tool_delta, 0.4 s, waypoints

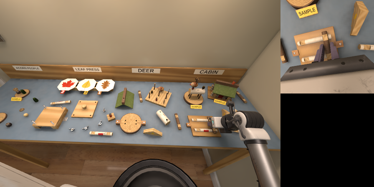R 387 573 314, 2 90 43, 100 0 -4, 20. Base. Camera 600, 0 73 69, 100 0 0

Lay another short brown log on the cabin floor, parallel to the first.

R504499491500500500506 B500500500
